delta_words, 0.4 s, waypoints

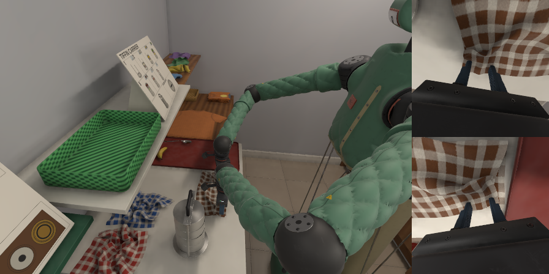R 92 813 872, 0 100 0, -9 0 100, 39. L 92 813 669, 0 100 0, 21 0 98, 39. Base. Camera 827, 1 54 84, 100 -2 0

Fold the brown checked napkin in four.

R down 2 close 7 L right 1 down 3 tipaway 0 close 7 B500500499
